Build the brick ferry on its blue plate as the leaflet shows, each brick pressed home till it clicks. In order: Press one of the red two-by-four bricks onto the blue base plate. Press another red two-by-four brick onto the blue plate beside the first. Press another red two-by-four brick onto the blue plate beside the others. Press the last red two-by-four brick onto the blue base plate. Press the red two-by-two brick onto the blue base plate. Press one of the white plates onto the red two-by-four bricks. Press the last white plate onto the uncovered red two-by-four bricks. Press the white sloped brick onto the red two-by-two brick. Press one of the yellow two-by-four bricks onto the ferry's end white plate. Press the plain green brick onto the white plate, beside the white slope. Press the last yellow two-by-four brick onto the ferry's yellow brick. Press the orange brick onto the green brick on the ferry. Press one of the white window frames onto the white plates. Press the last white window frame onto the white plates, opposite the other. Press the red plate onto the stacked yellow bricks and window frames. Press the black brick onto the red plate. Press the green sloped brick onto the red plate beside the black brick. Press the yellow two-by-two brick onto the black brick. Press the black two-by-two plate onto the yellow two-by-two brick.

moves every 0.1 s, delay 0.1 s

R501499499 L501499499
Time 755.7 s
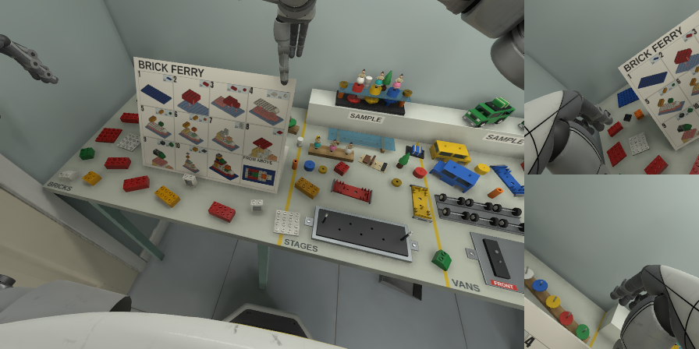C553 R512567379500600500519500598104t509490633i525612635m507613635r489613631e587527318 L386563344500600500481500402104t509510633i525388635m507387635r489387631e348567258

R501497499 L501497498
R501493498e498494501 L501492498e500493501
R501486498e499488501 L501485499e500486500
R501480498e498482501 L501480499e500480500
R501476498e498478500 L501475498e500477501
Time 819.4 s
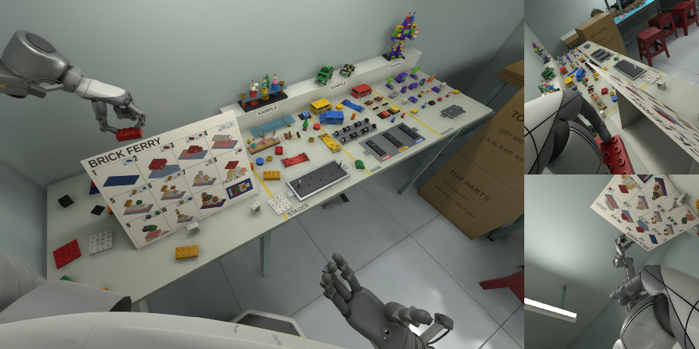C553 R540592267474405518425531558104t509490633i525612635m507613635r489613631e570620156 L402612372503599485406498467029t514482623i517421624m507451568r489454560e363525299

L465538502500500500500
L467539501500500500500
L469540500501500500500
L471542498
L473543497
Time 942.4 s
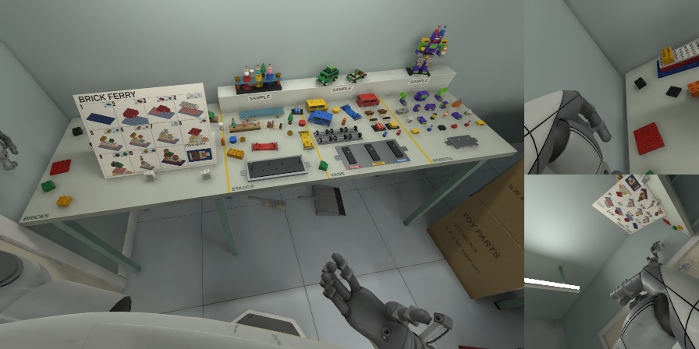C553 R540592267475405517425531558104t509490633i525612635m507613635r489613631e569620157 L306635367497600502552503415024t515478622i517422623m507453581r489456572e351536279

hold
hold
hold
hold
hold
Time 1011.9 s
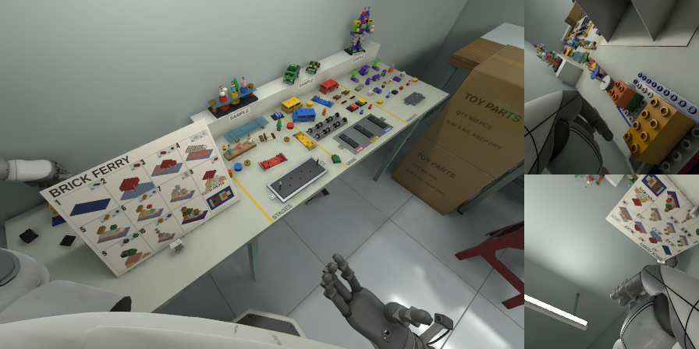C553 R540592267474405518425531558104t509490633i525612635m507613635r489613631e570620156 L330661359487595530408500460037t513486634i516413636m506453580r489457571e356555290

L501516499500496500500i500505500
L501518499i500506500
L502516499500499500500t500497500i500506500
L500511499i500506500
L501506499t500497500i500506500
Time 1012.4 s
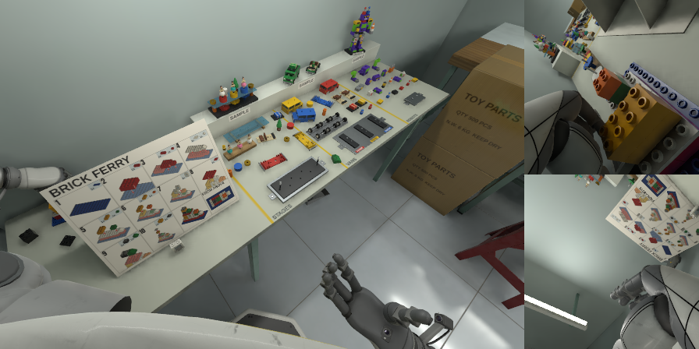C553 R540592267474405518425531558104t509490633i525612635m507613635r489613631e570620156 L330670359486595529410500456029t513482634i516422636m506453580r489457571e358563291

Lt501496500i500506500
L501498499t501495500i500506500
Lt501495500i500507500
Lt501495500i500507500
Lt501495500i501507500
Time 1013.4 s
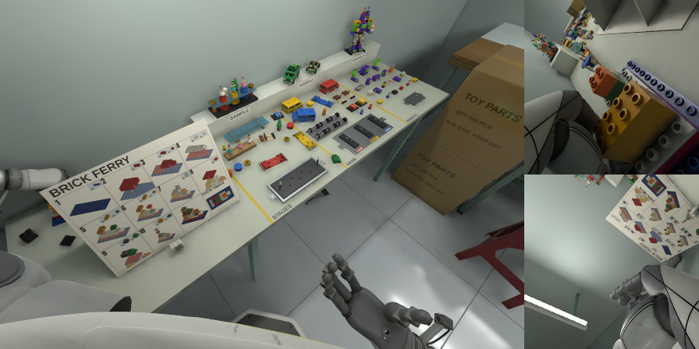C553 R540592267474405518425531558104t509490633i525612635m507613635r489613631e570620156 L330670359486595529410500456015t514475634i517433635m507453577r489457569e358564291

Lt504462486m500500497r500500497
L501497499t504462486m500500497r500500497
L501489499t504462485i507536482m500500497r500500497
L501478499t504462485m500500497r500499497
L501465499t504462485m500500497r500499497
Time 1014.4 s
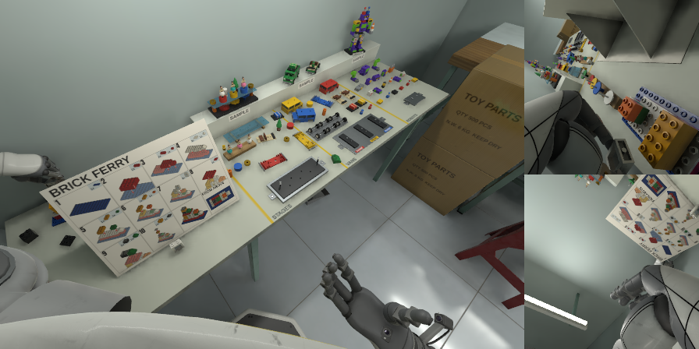C553 R540592267475405518425531558104t509490633i525612635m507613635r489613631e570620156 L332647355491594533402497482015t515474634i517433635m507452568r489455561e354544286

L510480476501528502500t504462485
L511481476501528502500t504463486
L510483477501528502500t504463486
L509485479500528501500t504463486
L509487480500529501500t504462485
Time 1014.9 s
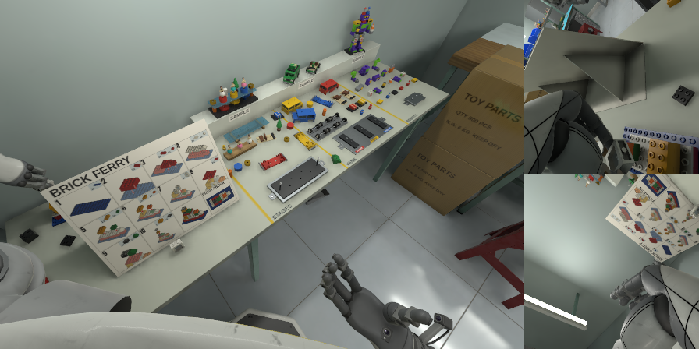C553 R540592267475405517425531558104t509490633i525612635m507613635r489613631e570620156 L338638343505593537406492533016t515474634i517433635m507452568r489454560e353537282

L508488481501529501500t504462485
L507488481501528500500t504463486
L507489483501528500500t504463486
L507491484501528500500t504463486
L507493485501528499500t504462485
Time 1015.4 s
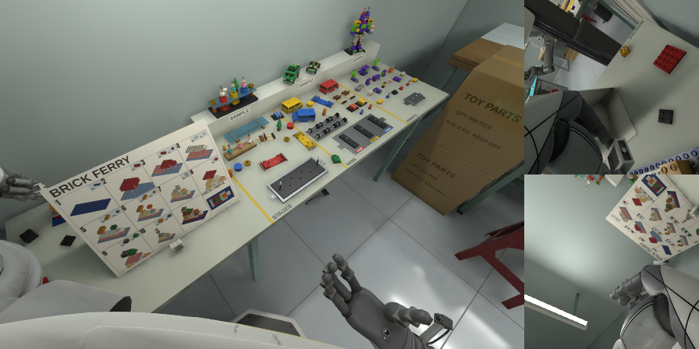C553 R540592267475405517425531558104t509490633i525612635m507613635r489613631e570620156 L342633334522592532436489576016t515474634i517433635m507452568r489454560e353533281

L506493487501528499500t504462485
L505494488500527499500t503463485
L505496490500524499500t503463486
L504497492500520499500t503463486
L502498495499512500500t503462486
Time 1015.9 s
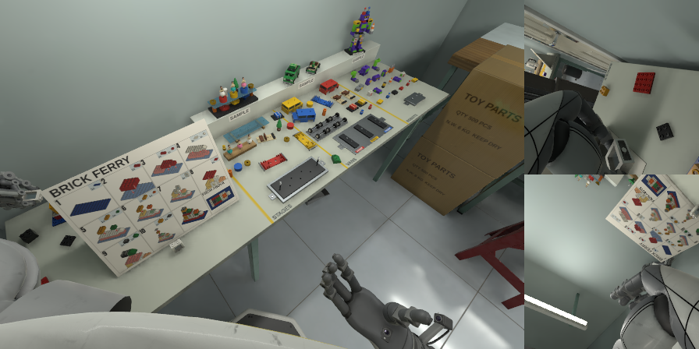C553 R540592267474405518425531558104t509490633i525612635m507613635r489613631e570620156 L345630328536591521473488596016t515474634i517433635m507452568r489454560e354532281

Lt503462485
Lt503462485
Lt503462485
Lt503463486
Lt503463486 B499494502
Lt503462485 B497484505
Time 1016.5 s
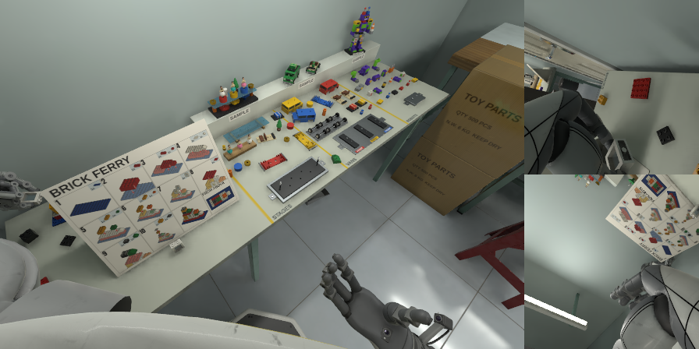C553 R540592267474405518425531558104t509490633i525612635m507613635r489613631e571620156 L345630327537591518480489597016t515474634i517433635m507452568r489454560e355532281

Lt503462485 B494472508
Lt503462485 B492461512
L505495497t503462486 B490452515
Lt503462486 B489445517
Lt503462485 B488440518
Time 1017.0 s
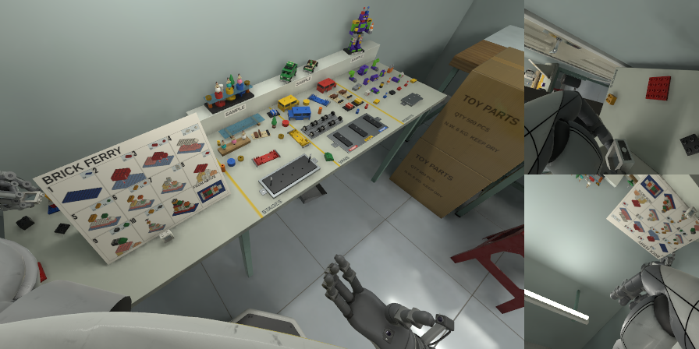C553 R541592266475405517425531559104t509490633i525612635m507613635r489613631e571620155 L346630327537591518480489597016t515474634i517433635m507452568r489454560e355531281

Lt503462485 B488438519
Lt503462485 B488437519
Lt503462485 B488438518
Lt503462485 B488442517
Lt503462485 B490449516
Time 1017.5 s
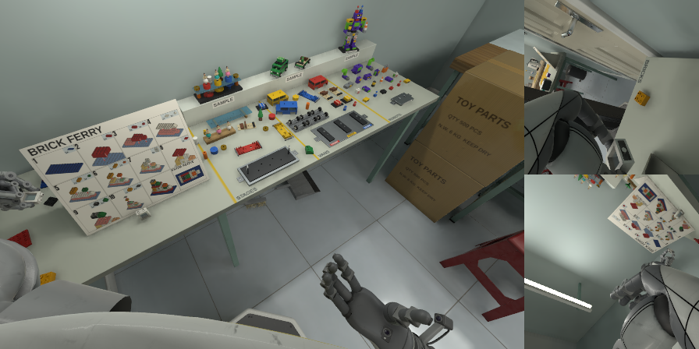C553 R540592267475405517425531558104t509490633i525612635m507613635r489613631e570620156 L345630327537591518480489597016t515474634i517433635m507452568r489454560e354532282

Lt503462485 B491456514
Lt503462485 B493465511
Lt503462485 B495477507
Lt503462485 B498489503
Lt503462485
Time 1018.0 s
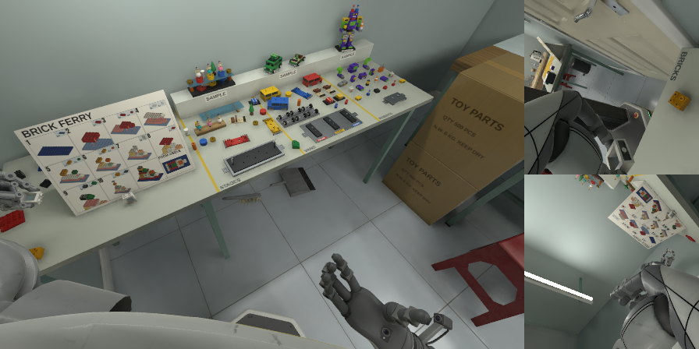C553 R540592267475405517425531558104t509490633i525612635m507613635r489613631e568620156 L345630327537591518480489597016t515474634i517433635m507452568r489454560e353532282

Lt503462485
Lt503462485
Lt503462485
Lt503462485
Lt503462485
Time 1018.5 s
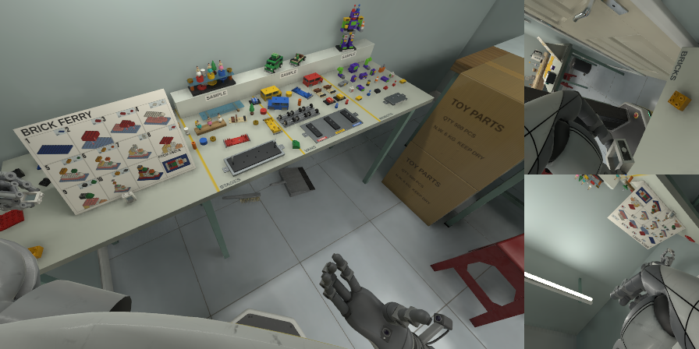C553 R540592267474405518425531558104t509490633i525612635m507613635r489613631e570620156 L346630327537591518480489597016t515474634i517433635m507452568r489454560e354532282

Lt503462485
Lt503462485
Lt503462485
Lt503462485
L502498497500506500500t503462485
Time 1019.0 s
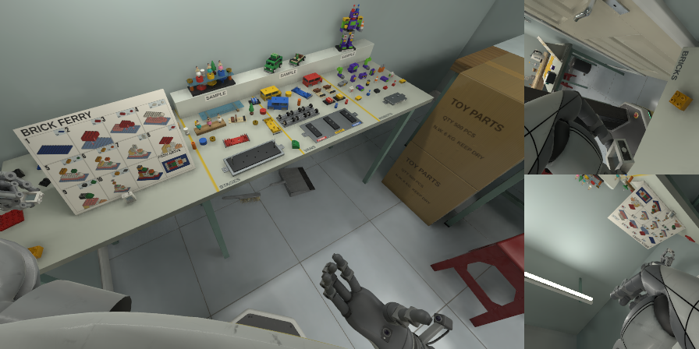C553 R540592267474405518425531558104t509490633i525612635m507613635r489613631e570620156 L345630327537591518480489597016t515474634i517433635m507452568r489454560e354532282

L503497495500515499500t503462485
L504497494500522499500t503462485
L505498493500527499500t503462485
L505499494499529498500t503462485
L504500494498529498500t503462485
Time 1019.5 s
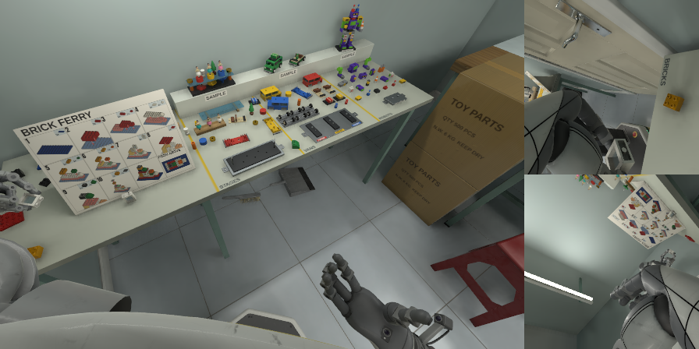C553 R540592267474405518425531558104t509490633i525612635m507613635r489613631e570620156 L347630324543590503516489598016t515474634i517433635m507452568r489454560e355531283

L504501496498529499500t503462485
L504502497498530499500t503462485
L504504497498529499500t503462485
L504504498498529499500t503462485
L504505499498529500500t502462485
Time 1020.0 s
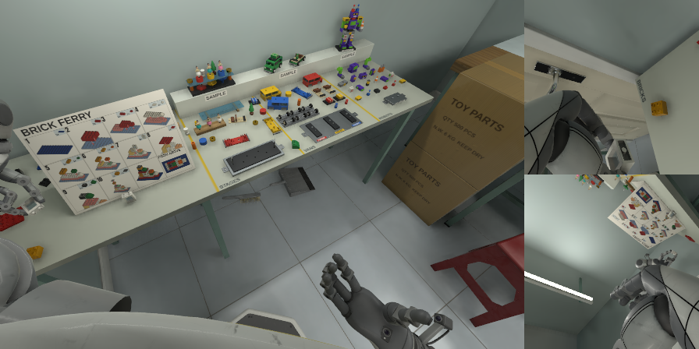C553 R540592267475405518425531558104t509490633i525612635m507613635r489613631e570620156 L348631321540588476565491575016t515474634i517433635m507452568r489454560e356531286

L504506499498529501500t502462485e504497508
L504507500497529501500t502462485
L504508501497529501500t502462485
L503510502498529501500t502462485
L503511502498529501500t502462485
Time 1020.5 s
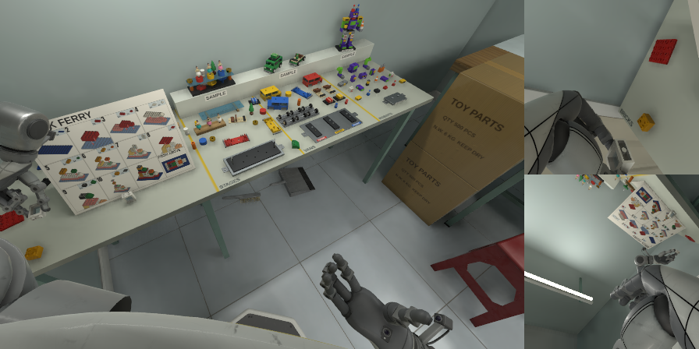C553 R540592267475405518425531558104t509490633i525612635m507613635r489613631e569620156 L349635321522587456594494535016t515474634i517433635m507452568r489454560e357530289

L503513502498529502500t502462485
L503515502498529503500t502462485
L503517503498529503500t502462485
L503519504499529503500t502462485
L503522503499529503500t502462485e505508512
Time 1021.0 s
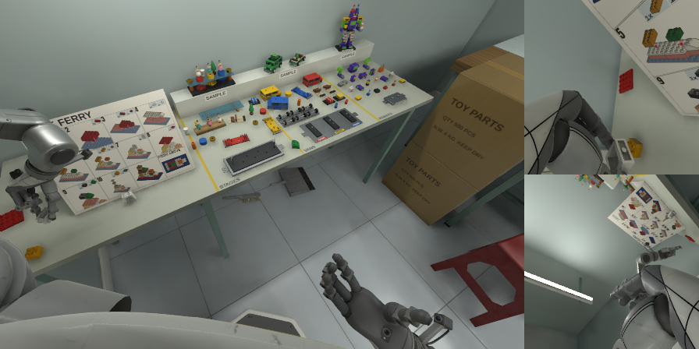C553 R540592267474405518425531558104t509490633i525612635m507613635r489613631e569620156 L349645323488585448597498474016t515474634i517433635m507452568r489454560e359533294

L502526503500529503500t502462485e505509512
L502530503500528502500t502462485e506514514
L502534502500526502500t502462485
L502534501501521502500t502462485
L501530499501513501500t502462485
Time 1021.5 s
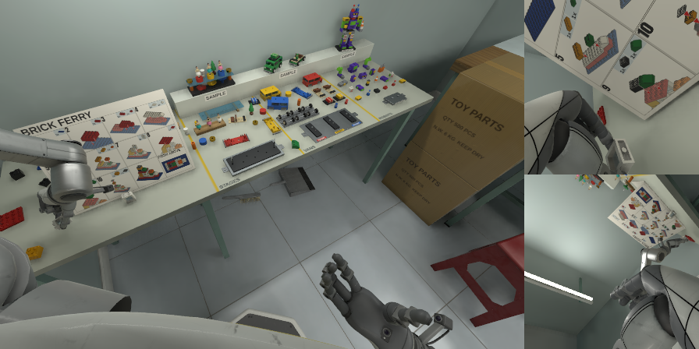C553 R540592267474405518425531558104t509490633i525612635m507613635r489613631e569620156 L348661326460583460571501430016t515474634i517433635m507452568r489454560e363541302

L501520499501506501500t502462485
Lt502462485
Lt502462485
L501498498500500500500t502462485
L500499498t502462485
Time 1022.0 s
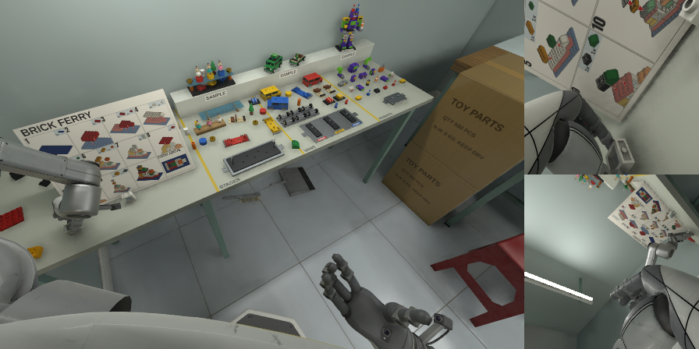C553 R540592267474405518425531558104t509490633i525612635m507613635r489613631e569620156 L348668326456582465565502424016t515474634i517433635m507452568r489454560e364546304

Lt502462485
L501502499499500500500t502462485
L502506500497500502500t502462485
L501507500497500502500t502462485
L500505500t502462485
